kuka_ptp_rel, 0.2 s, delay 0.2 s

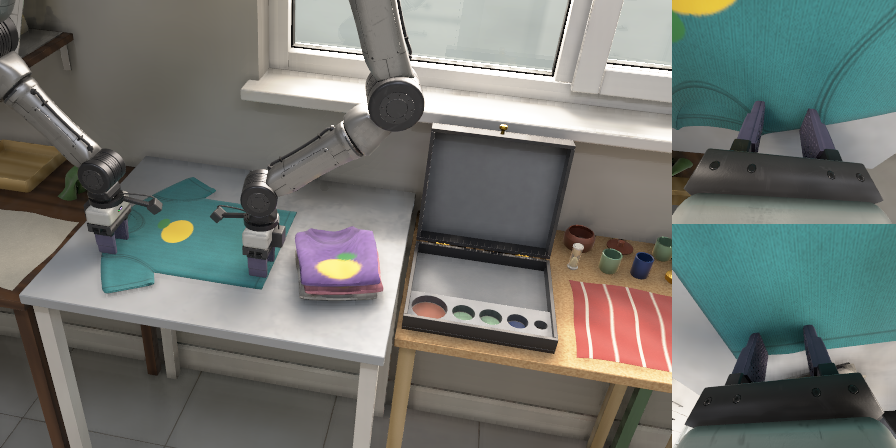R joints 8 23 -102 77 4 -54 11, 45 -109 15, 0 0 -100, 100 -3 0, 46. L joints 5 36 -96 81 2 -45 2, 52 224 15, 0 0 -100, -100 3 0, 45. Torso joints 762. Base. Camera -1073 -414 895, 82 11 -56, 16 -99 4

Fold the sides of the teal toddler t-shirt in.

R: PTP_REL {A1 0.09, A2 0.07, A3 -0.02, A4 -0.09, A5 0.38, A6 0.55, A7 -0.24}
R: GRIP(39.4)
L: PTP_REL {A1 -0.03, A2 -0.03, A3 0.01, A4 -0.12, A5 -0.05, A6 0.13, A7 0.02}
L: GRIP(40.5)
